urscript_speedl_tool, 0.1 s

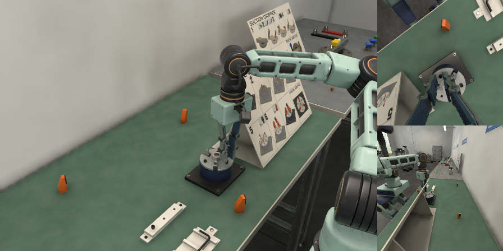R 113 623 824, 0 100 -1, -83 -1 -55, 16. Base. Camera 1573, 0 54 84, 100 0 0

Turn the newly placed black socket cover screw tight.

speedl(in_tool([0.001, 0.005, 0.065, 0.00, 0.00, 0.00]), a=5)
rq_move(225)
set_base([0.000, 0.000, 0.00])
